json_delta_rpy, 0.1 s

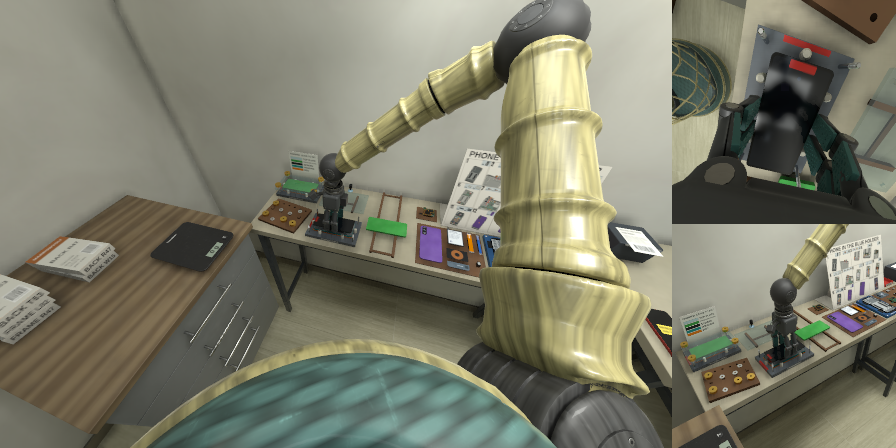R 701 -215 58, 0 0 -100, 82 -58 0, 67. Base. Head -19 46. Camera 126 -26 665, 66 -23 -72, -33 -95 0

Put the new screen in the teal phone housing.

{"arm": {"position": {"x": -0.5, "y": -0.2, "z": -4.4}, "grip": 0.56}}
